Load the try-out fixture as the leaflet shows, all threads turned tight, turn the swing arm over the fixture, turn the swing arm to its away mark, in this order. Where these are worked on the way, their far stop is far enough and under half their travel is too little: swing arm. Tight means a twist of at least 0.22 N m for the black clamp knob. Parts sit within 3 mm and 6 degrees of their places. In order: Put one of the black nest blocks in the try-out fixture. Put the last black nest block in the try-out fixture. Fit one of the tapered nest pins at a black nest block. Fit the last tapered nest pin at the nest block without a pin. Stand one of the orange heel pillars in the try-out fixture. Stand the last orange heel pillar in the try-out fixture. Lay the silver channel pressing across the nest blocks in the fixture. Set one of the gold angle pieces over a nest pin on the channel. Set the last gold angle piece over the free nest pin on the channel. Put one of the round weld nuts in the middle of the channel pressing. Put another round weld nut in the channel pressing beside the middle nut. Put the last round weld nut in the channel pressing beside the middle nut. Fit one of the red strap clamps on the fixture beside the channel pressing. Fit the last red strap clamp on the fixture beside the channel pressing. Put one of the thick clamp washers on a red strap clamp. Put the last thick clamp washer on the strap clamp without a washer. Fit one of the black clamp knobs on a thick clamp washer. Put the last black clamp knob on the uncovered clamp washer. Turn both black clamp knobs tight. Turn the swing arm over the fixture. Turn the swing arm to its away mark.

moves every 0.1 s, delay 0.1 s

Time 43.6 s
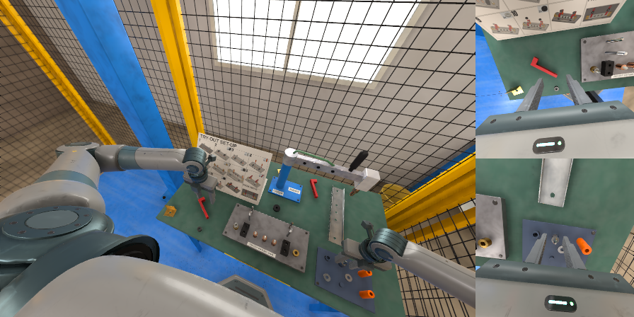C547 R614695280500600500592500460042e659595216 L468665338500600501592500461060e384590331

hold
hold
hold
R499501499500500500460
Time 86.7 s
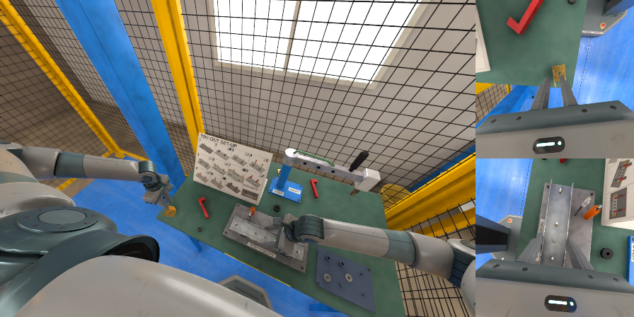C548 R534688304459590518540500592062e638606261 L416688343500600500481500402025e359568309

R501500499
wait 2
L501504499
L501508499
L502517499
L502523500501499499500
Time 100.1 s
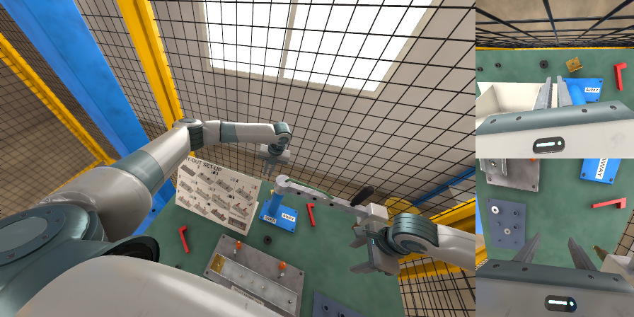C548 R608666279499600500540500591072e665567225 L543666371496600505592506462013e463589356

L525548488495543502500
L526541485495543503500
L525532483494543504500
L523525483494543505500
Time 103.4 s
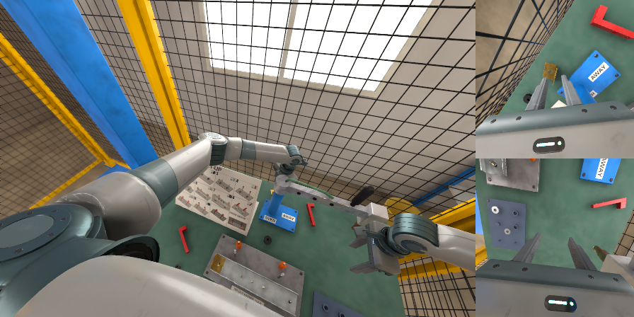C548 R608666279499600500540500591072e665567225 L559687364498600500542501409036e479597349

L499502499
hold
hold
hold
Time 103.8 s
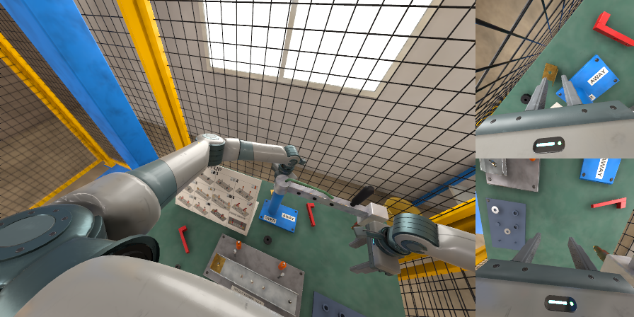C548 R608666279499600500540500591072e665567225 L559688363500600500545500411036e478597349

L499504499
L499509499
L499517499500499500500e507505495
L499523499e508508493
L499523499e508508493
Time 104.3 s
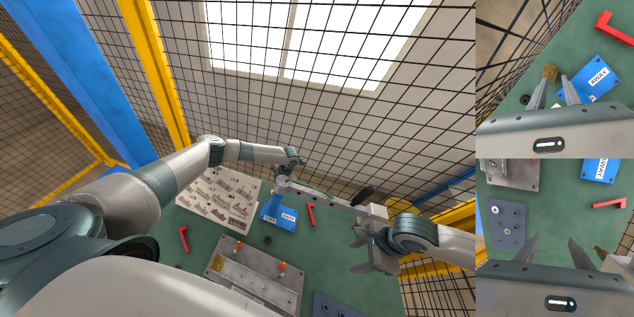C547 R608666279499600500540500591072e665567225 L560691363500600500545500411036e480599348

L499519499
L499512500
L499507499
hold
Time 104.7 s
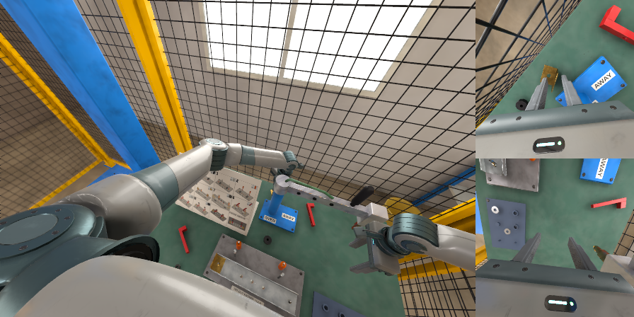C548 R608666279499600500540500591072e665567225 L560696363500600500546500411036e481601346

hold
hold
L499500500500500500463
hold
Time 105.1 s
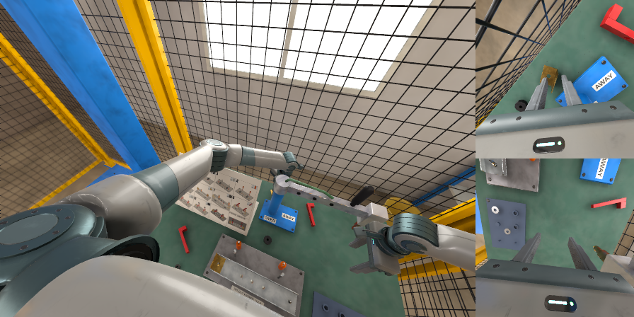C547 R608666279499600500540500591072e665567225 L560697363500600500546500411031e481602346

hold
hold
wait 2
L499493499
L499483499
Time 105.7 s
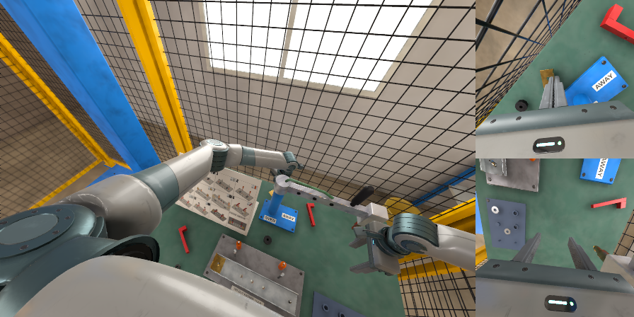C548 R608666279499600500540500591072e665567225 L560697363500600500546500411001e481601346

L498465500
L498449500
L499436500e490466518
L499430499500500500500e492462518
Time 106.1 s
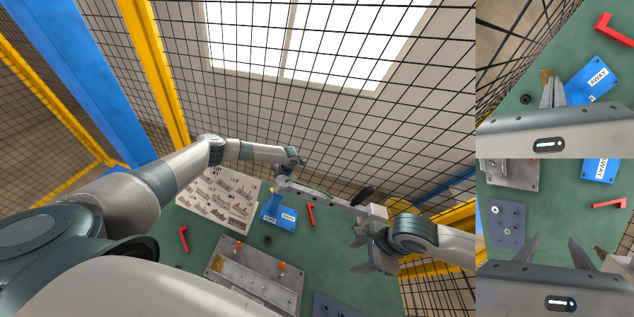C548 R608666279499600500540500591072e665567225 L560683363500600500546500411001e478595350

L498428499e493460517
L498427498e495460515
L498426498e496458514
L499426496
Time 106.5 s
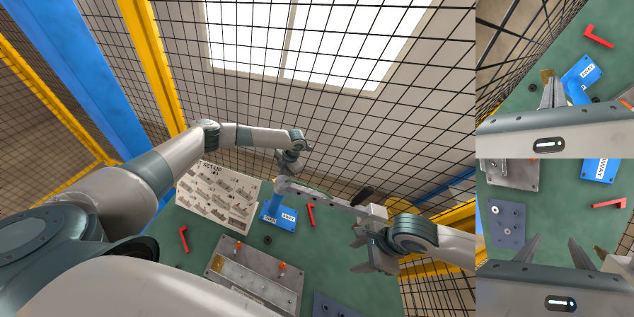C548 R608666279499600500540500591072e665567225 L560660363500600501546500411001e475583355

L499426492
L499427488
L499429482
L499431475500499500500
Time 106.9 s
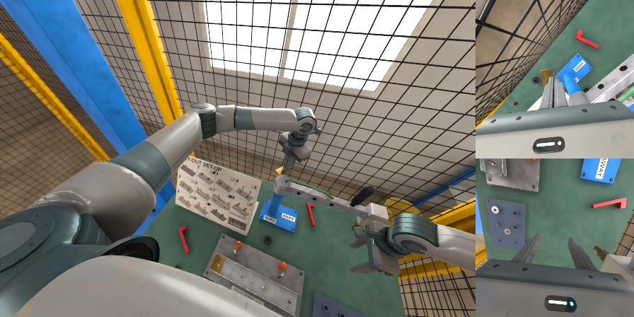C548 R608666279499600500540500591072e665567225 L560637360500600501546500411001e474571358

L499436466500494500500e507466503
L499442457500489500500e508467502
L500452447499483500500
L500462439499480500500
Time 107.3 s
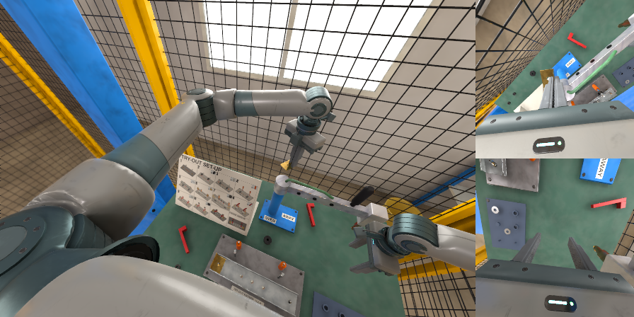C548 R608666279499600500540500591072e665567225 L560617349501600501554501416001e476560359

L501474433499477500500
L501485429499476500500e523485494
L501497426499476501500e526482493
L501507426499476500500e529487491
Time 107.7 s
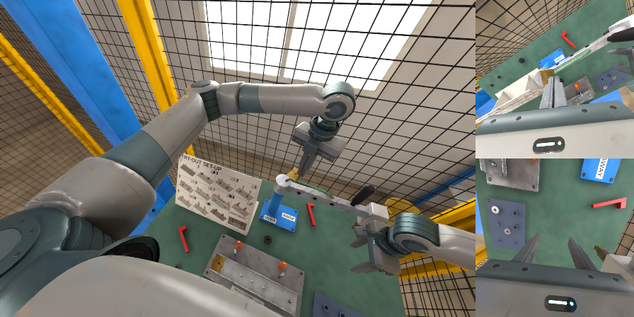C547 R608666279499600500540500591072e665567225 L561611328501600501573500432001e482556358

L500520428499476500500
L500531433499476500500
L500543441499480500500
L500553449499485500500
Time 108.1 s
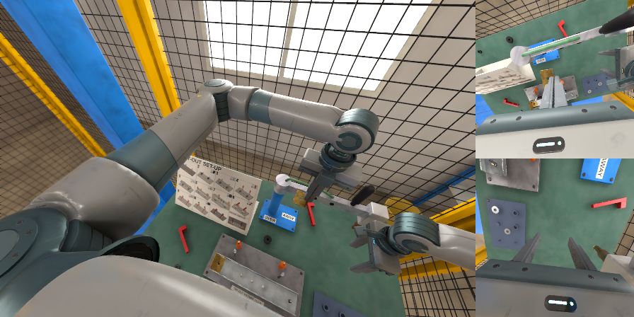C547 R608665279499600500540500591072e665567225 L561618307500600501588501453001e492557355

L499560459499491500500
L499565468
L499569476
L499572483
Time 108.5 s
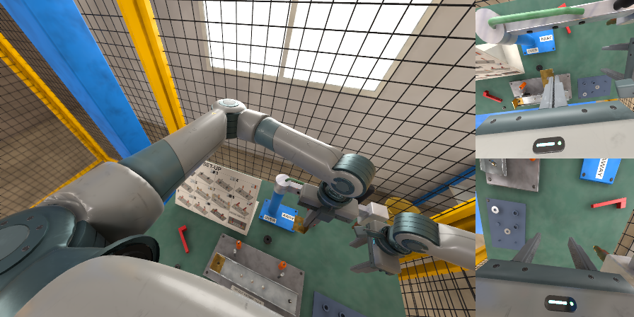C547 R608665279499600500540500591072e665567225 L561638295499600500591501460001e497571350

L499573489e497550487
L498573494e493551486
L498574497
L497574498
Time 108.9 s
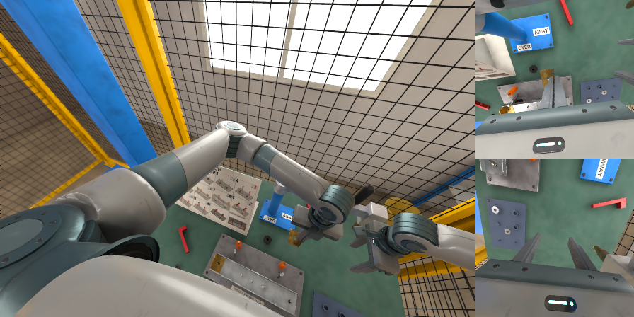C547 R608666279499600500540500591072e665567225 L561662293499600500592501460001e496588346

L498572499
L498568499
L498560499e495530486
L498550499e497523488
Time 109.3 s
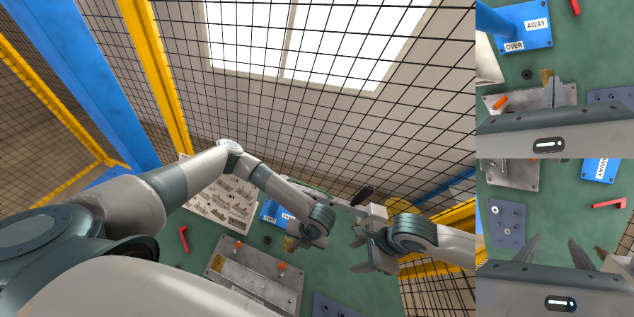C547 R608666279499600500540500591072e665567225 L561684293499600500592501460001e494601341

L499536500e499515492
L499525500e499510494
L499517500
L499513499
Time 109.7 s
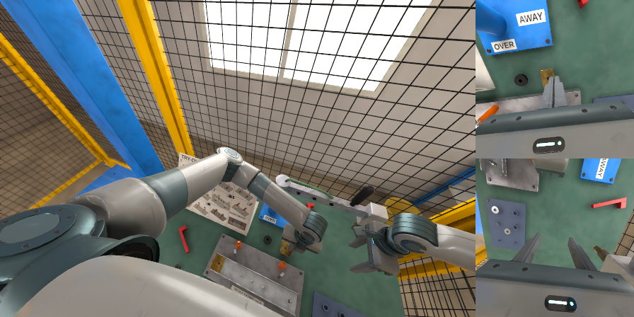C547 R608666279499600500540500591072e665567225 L561693293500600500591500460001e493606338

L499510499
L499508499
hold
L498504500
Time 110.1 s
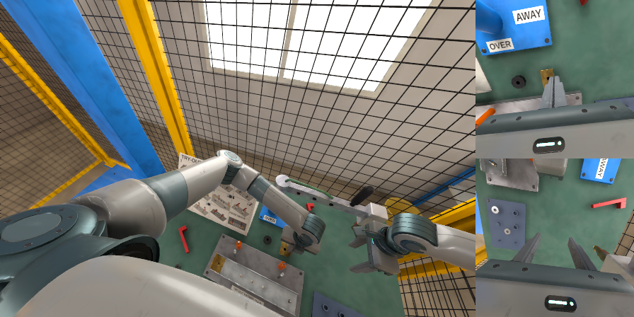C547 R608666279499600500540500591072e665567225 L561696293500600500591500460001e493608337

L498503500
hold
hold
hold
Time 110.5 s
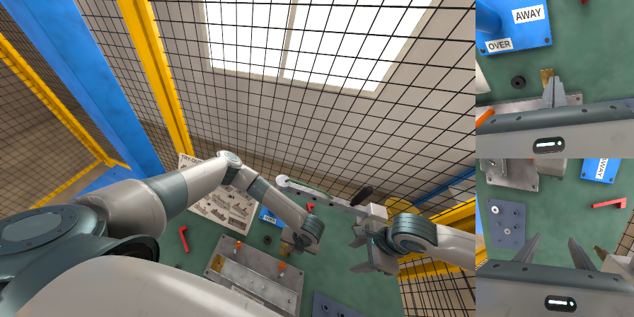C547 R608666279499600500540500591072e665567225 L561697293500600500591500460001e493608337

L499500499500500500512
hold
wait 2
L499500500
L499494500
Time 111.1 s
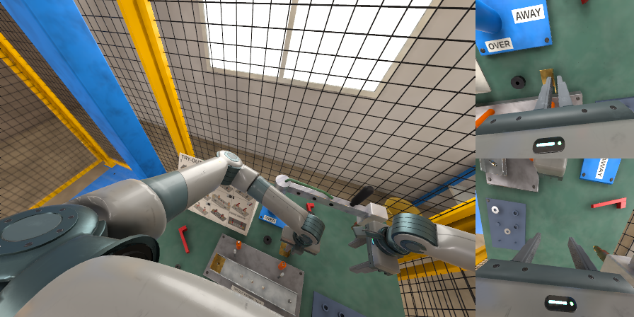C547 R608666279499600500540500591072e665567225 L561697293500600500591500460013e493608337

L499487500500502500500
L499482500500510500500
L499481499500520500500
L499485499500530500500e509476510
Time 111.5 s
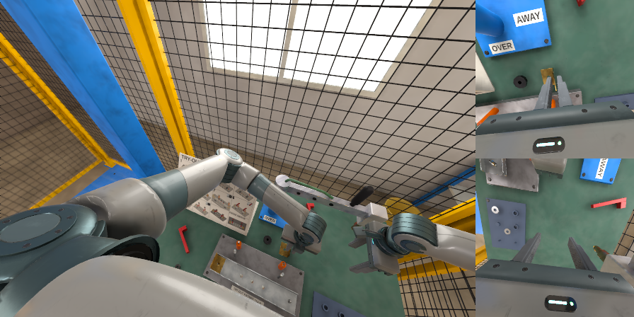C547 R608666279499600500540500591072e665567225 L561692293500600500588500452013e493605339

L499489499500538500540e512474509
L499492499500543500540e511474509
L499494500500545500540e512475507
L498495500500545500526e511476506
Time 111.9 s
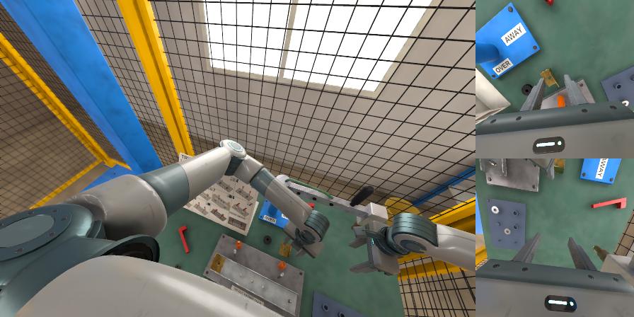C547 R608666279499600500540500591072e665567225 L561689293500600500559500419059e497597341

L499495500500545500500e511475506
L498495499500545500500
L499496499500545500500
L499498500500544500500
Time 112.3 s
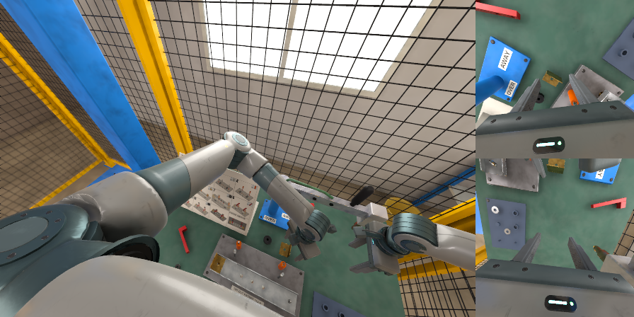C547 R608666279499600500540500591072e665567225 L561687293500600500514500401076e500590343

L498501500500542500500
L498502500500536500500
L499503499500530500500e508487500
L499502499500522500500
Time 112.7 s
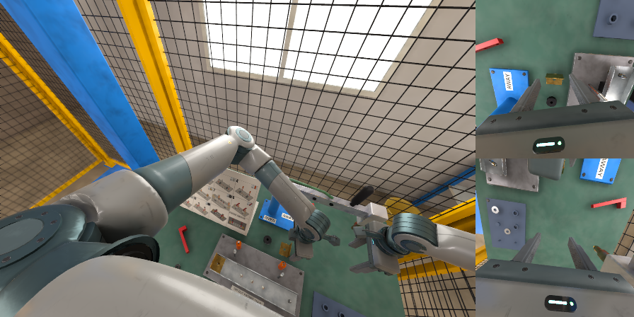C547 R608666279499600500540500591072e665567225 L561687293500600500472500404076e502586343

L499502499500515500500
hold
L498501500500504500500
hold
